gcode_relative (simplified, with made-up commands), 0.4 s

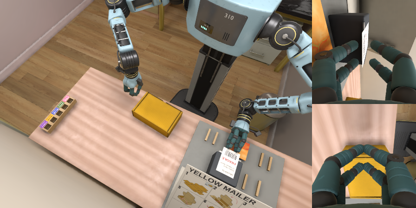R 457 -193 141, 3 0 -100, -100 -6 -3, 0, tips 19 -7 131, 19 6 131, -19 5 131, -19 -7 131. L 390 340 92, 97 18 -14, 14 3 99, 19, tips 19 18 131, 19 -17 131, -19 -17 131, -19 18 131. Base. Camera 776 195 911, -38 -29 -88, -61 79 0

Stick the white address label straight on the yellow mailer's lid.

T1 M100 (thumb) 0.0 -1.0 0.0
T1 M100 (index) 0.0 1.3 0.6
T2 G91 G1 X9.0 Y2.1 Z-0.8 A0.0 B0.0 C0.0 S18.8
